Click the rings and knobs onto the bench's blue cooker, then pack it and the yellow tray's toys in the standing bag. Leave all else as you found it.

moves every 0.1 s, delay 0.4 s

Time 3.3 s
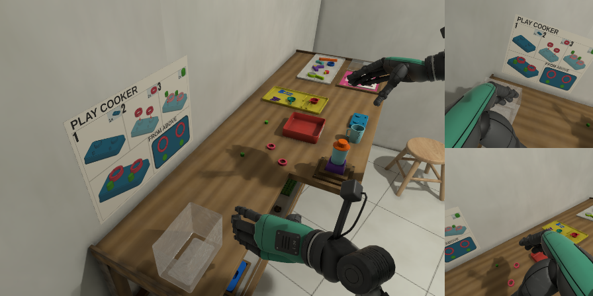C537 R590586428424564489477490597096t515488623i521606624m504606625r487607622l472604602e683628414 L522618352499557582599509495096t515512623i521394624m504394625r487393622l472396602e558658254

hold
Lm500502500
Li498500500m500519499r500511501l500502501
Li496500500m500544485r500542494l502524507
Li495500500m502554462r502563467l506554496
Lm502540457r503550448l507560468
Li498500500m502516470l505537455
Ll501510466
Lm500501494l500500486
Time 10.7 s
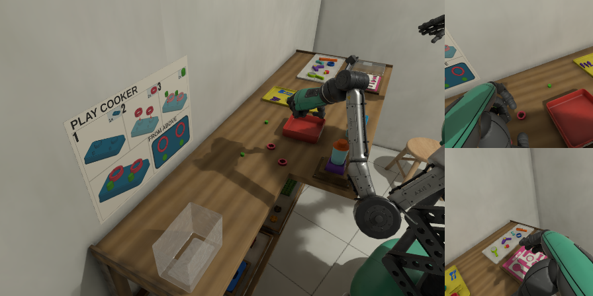C537 R692586545424564513509490599096t515488623i521606624m504606625r487607622l472604602e776628502 L561627457511595531589504455025t516481606i517427607m506456573r490460566l479461559e590641368

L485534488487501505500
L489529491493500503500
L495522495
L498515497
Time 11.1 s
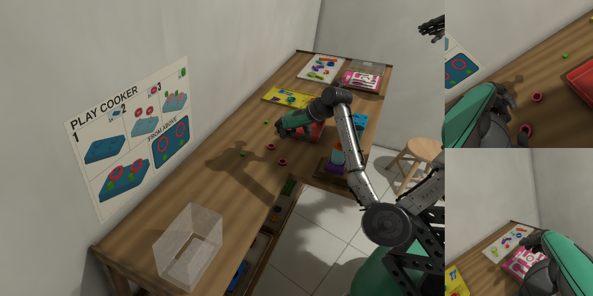C537 R692586545424564513509490599096t515488623i521606624m504606625r487607622l472604602e776628502 L553643450504599509588501452025t516481606i516425608m506456574r490460566l479461560e591639362

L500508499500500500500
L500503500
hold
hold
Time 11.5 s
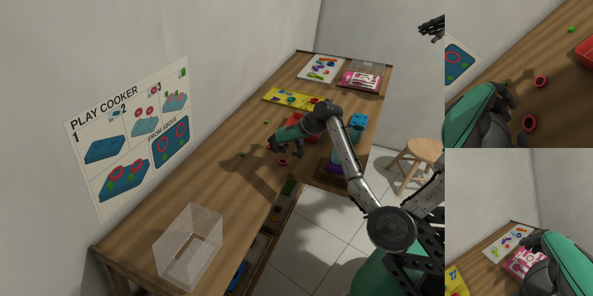C537 R692586545424564513509490599096t515488623i521606624m504606625r487607622l472604602e776628502 L549655446500600500588500452025t516481606i516425607m506456574r490460566l479461560e593639358

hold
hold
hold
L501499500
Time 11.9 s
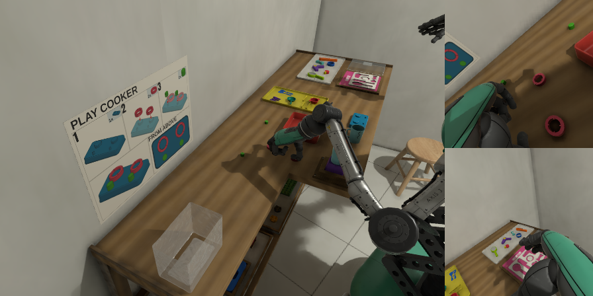C537 R692586545424564513509490599096t515488623i521606624m504606625r487607622l472604602e776628502 L549656446500600500588500452025t516481606i516425607m506456574r490460566l479461560e593639358

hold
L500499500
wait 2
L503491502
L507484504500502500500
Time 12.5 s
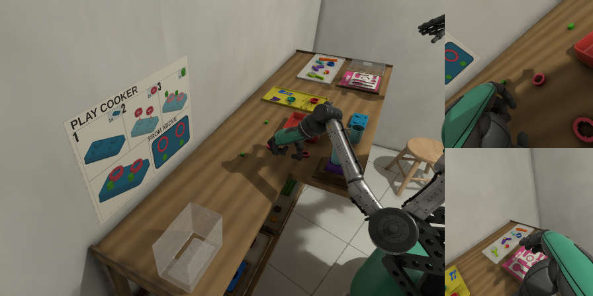C537 R692586545424564513509490599096t515488623i521606624m504606625r487607622l472604602e776628502 L549656446500600500588500452025t516481606i516425607m506456574r490460566l479461560e593639358

L510486506500510500500
L512493507500519500500
L516497509500524500500
L519499511500526500500
L521499512501526499500
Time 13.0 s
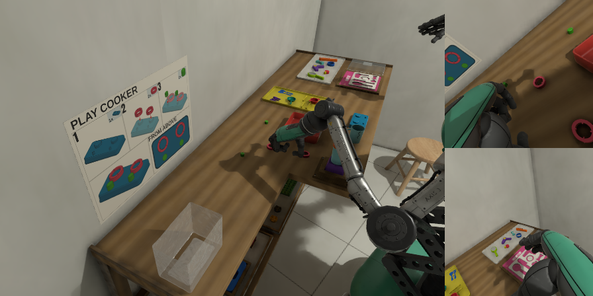C537 R692586545424564513509490599096t515488623i521606624m504606625r487607622l472604602e776628502 L551652448500600500586500449025t516481606i516425607m506456574r490460566l479461560e591638359

L521500513501527499500
L521500512500527500500
L519501511500526500500
L516504509500521499500
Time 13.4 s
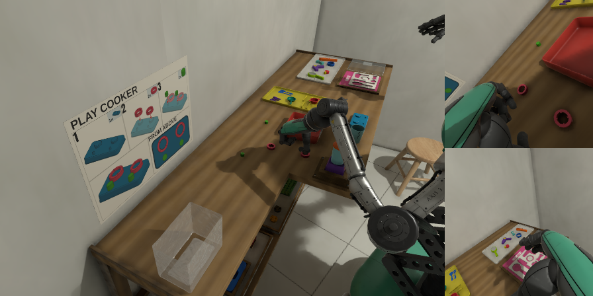C537 R692586545424564513509490599096t515488623i521606624m504606625r487607622l472604602e776628502 L558650452499600500563500422025t516481606i516425607m506456574r490460566l479461560e591637357

L512508507501515499500
L508512505501508499500
L504513502
L501509500500500500500
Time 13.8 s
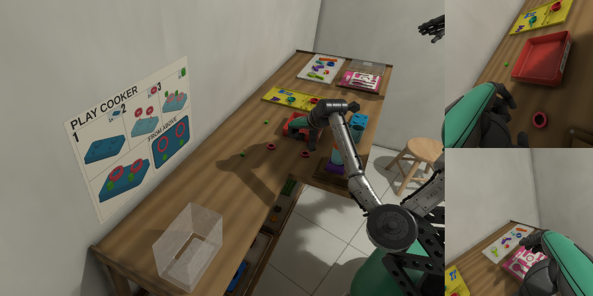C537 R692586545424564513509490599096t515488623i521606624m504606625r487607622l472604602e776628502 L566651456499600500533500406025t516481606i516425607m506456574r490460566l479461560e590636357

hold
hold
hold
L501500500
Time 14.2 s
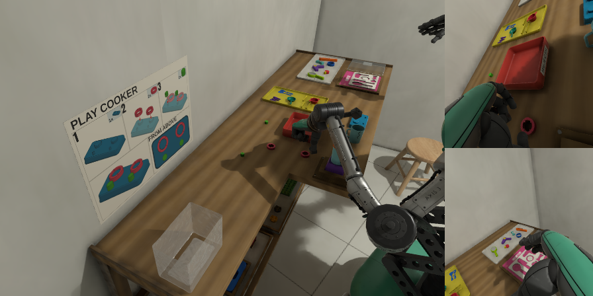C537 R692586545424564513509490599096t515488623i521606624m504606625r487607622l472604602e776628502 L570656458500600500519500402025t516481606i516425607m506456574r490460566l479461560e592638358

L501501499
L500503498
L500504498
L501505498
L501505498
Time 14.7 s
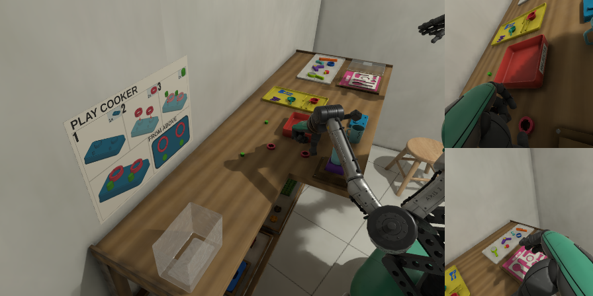C537 R692586545424564513509490599096t515488623i521606624m504606625r487607622l472604602e776628502 L570656458500600500519500402025t516481606i516425607m506456574r490460566l479461560e592638357

L500505499
L500505499
L501505499
L500504500
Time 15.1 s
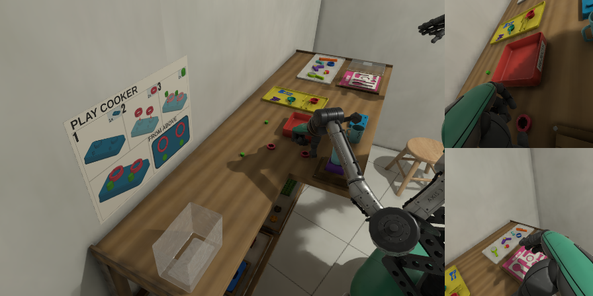C537 R692586545424564513509490599096t515488623i521606624m504606625r487607622l472604602e776628502 L570658458500600500519500402025t516481606i516425607m506456574r490460566l479461560e593638356

L500505500
L500505500
L500505500
L500505500
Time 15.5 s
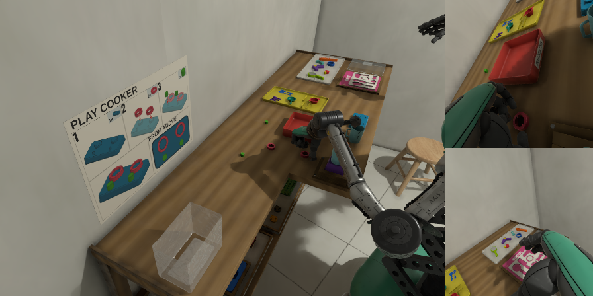C537 R692586545424564513509490599096t515488623i521606624m504606625r487607622l472604602e776628502 L570661457500600500519500402025t516481606i516425607m506456574r490460566l479461560e594639355

L500505499
L500505499
L500505500
L500505500
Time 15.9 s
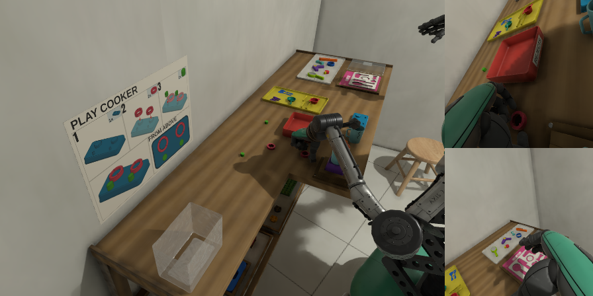C537 R692586545424564513509490599096t515488623i521606624m504606625r487607622l472604602e776628502 L570663457500600500519500402025t516481606i516425607m506456574r490460566l479461560e594639355

L500500500i500500501
hold
hold
Li500499501
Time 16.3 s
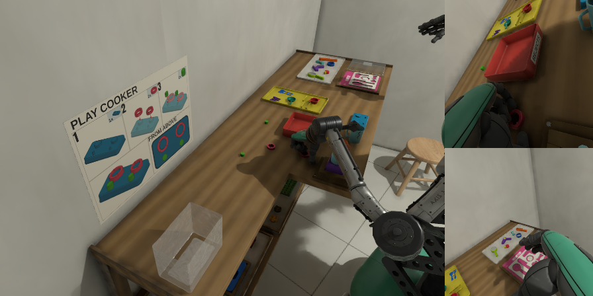C537 R692586544424564513509490599096t515488623i521606624m504606625r487607622l472604602e776628502 L570664457500600501519501402025t516481606i516425607m506456574r490460566l479461560e595639355

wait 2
L499498501
L497497501
L497497501
hold
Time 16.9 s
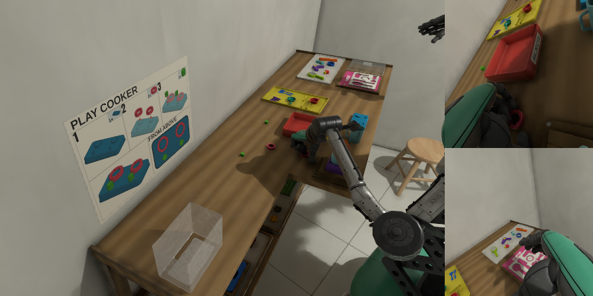C537 R692586545424564513509490599096t515488623i521606624m504606625r487607622l472604602e776628502 L570664457500600501519501402025t516481606i517426607m506456574r490460566l479461560e595639355

hold
hold
L500500500t500496500i500505500
hold
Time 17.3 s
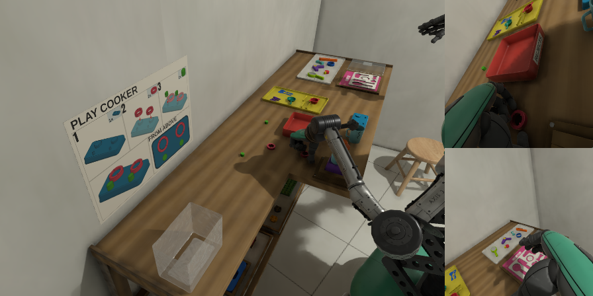C537 R692586545424564513509490599096t515488623i521606624m504606625r487607622l472604602e776628502 L569663458500600500519500402025t516481606i516425608m506456574r490460566l479461560e594639355

Li501505500
Li501505500
Li501505500
Lt501497500i501505500
Lt501496500i500505500
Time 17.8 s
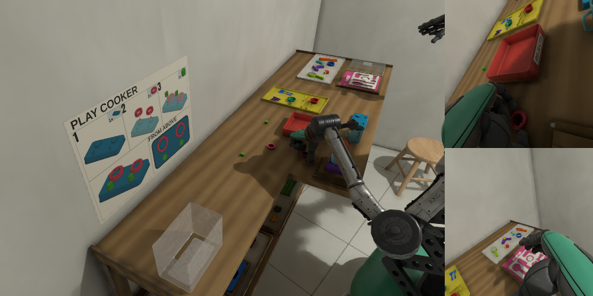C537 R692586545424564513509490599096t515488623i521606624m504606625r487607622l472604602e776628502 L569663458500600500519500402021t516478606i517429608m506456574r490460566l479461560e594639355

Lt500499500i500501499
Lt500498499i500504498m500500498r500500498l500500498
Lt500495498i501506497m500500497r500500497l501500497
Lt500494498i501507497m500500497r500500497
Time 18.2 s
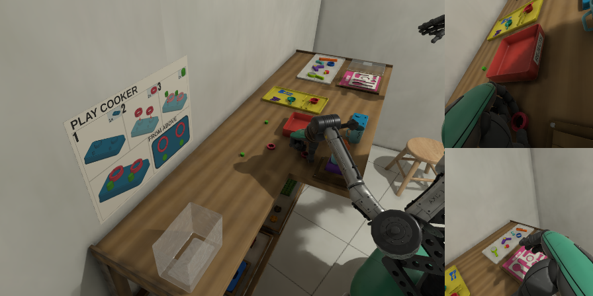C537 R692586545424564513509490599096t515488623i521606624m504606625r487607622l472604602e776628502 L569663458500600500519500402016t517476606i518434608m506456574r490460566l479461560e594639355

Lt500493498i501508497m500500497r500500497l501499497
Lm500500497r500500497
Lm500500497r500500497l500500498
Lm500500497r500500497l500500498
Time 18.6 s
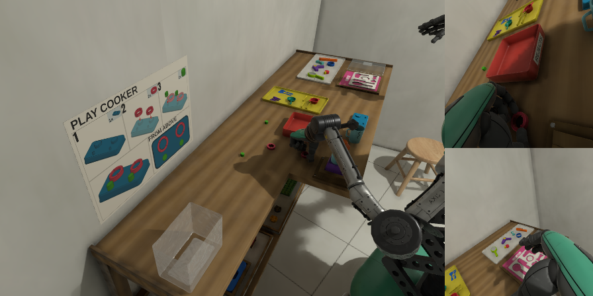C537 R692586545424564513509490599096t515488623i521606624m504606625r487607622l472604602e776628502 L569663458500600500519500402015t517475606i517435608m506456573r490460565l479461558e594639356

L500499500
L500497500m500500497r500499497l500499498
L500491500
L500485500t500494497m500500497l500499498
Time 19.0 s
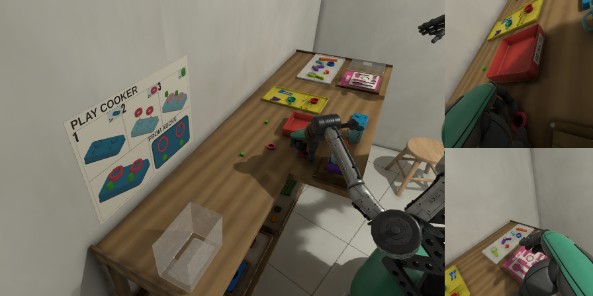C537 R692586545424564513509490599096t515488623i521606624m504606625r487607622l472604602e776628502 L569663458500600500519500402014t517474607i517435608m506456568r490460561l479460555e594639356

L500485500m500499498r499499499
hold
Lt500495497i501507497m500499499r499499499l500499499
Lt500497497i501505498r500499499
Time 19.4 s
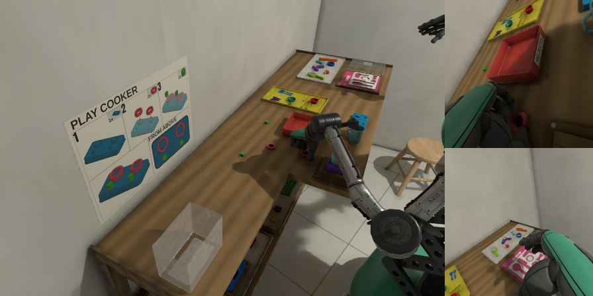C537 R692586545424564513509490599096t515488623i521606624m504606625r487607622l472604602e776628502 L569662458500600500519500402014t517474607i517435608m506456565r491459558l479459553e593639356

Lt500498498i501504499m500500501r500499500l500500501
Lt499498498m500501502r500500501e495491497
L500499501r500500502e487475490
Lm500501502l501501501e483464487
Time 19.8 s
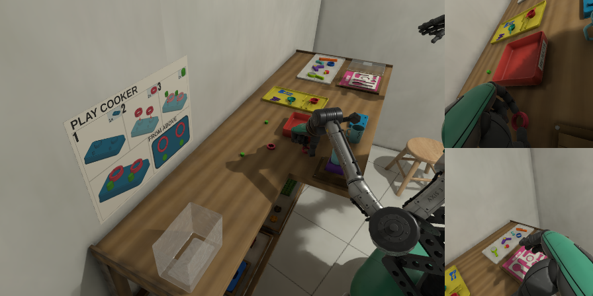C537 R692586545424564513509490599096t515488623i521606624m504606625r487607622l472604602e776628502 L569658458500600500519500402014t517474607i517435608m506455563r490458557l478459551e592638356

Li501505498e484461488
L501500500500501500500t500497498i501506498m501500500e487462490
Lt500496498m500499498r500499499l500499499e489465494
Li501507497r500499498e492470495
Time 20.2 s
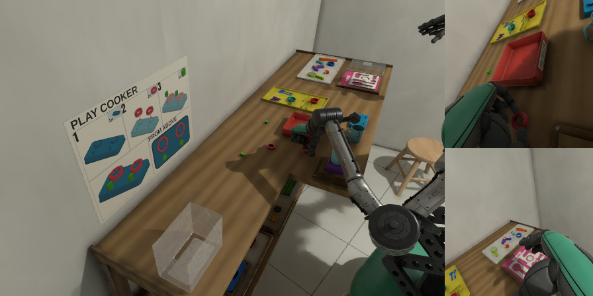C537 R692586545424564513509490599096t515488623i521606624m504606625r487607622l472604602e776628502 L569658458500600500519500402014t517474607i518434608m506456565r490458557l478459552e590633354

Lt500495497i501508497e494476497
Lt500497498i501506498m500500499l500500499e495479498
Lt499498498i500505498m501500500e496482499
Lm500500501r500501501l501501501e497485500
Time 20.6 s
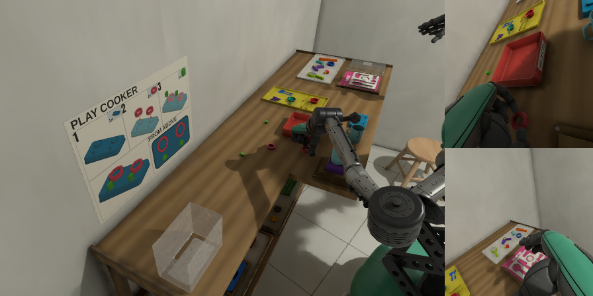C537 R692586545424564514509490599096t515488623i521606624m504606625r487607622l472604602e776627502 L569658458499600499519500402014t517474607i518434608m507456565r490458558l478459553e584617350

Lm500500502e498487500
L501500500t500498498e498489500
Le498490501
Le498490502
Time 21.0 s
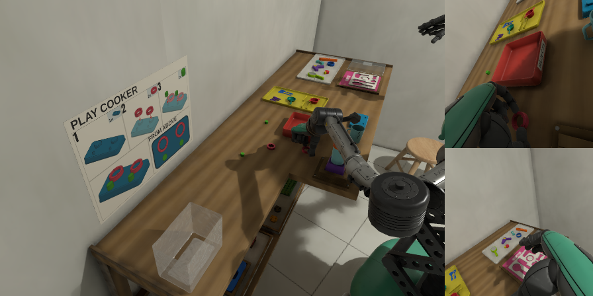C537 R692586545424564513509490599096t515488623i521606624m504606625r487607622l472604602e776628502 L569658458499600500519500402014t517474607i518434608m507455564r490457557l478458551e581606350

hold
Le499493501
L501501499500500499500
L500499500e499492500
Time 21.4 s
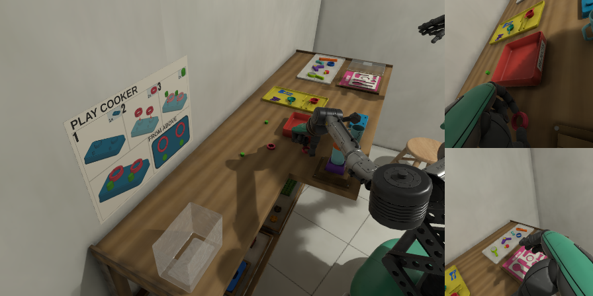C537 R692586545424564513509490599096t515488623i521606624m504606625r487607622l472604602e776628502 L569658458500600500519500402015t517474607i517434608m506455565r490458558l479459552e580603350

Le499492500
Le499492500
hold
hold
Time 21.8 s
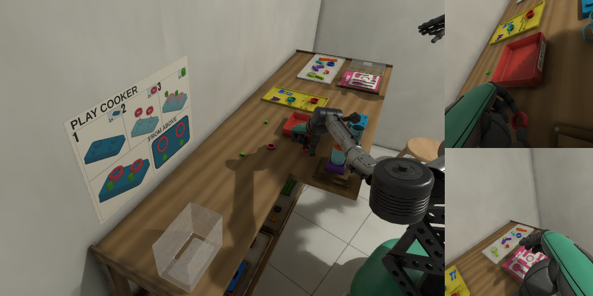C537 R692586545424564513509490599096t515488623i521606624m504606625r487607622l472604602e776628502 L569658458500600500519500402015t517474607i517434608m506455565r490458558l479459552e580599350

hold
hold
L500490500
L501479501500500501500
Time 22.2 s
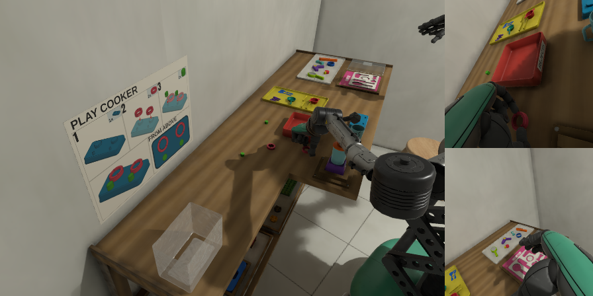C537 R692586545424564513509490599096t515488623i521606624m504606625r487607622l472604602e776628502 L569658458500600500519500402015t517474607i517434608m506455565r490458558l479459552e580597350

L502469508501500501500
L504466517503500501500
L506473526510500506500
L508483533517499510500e496498507
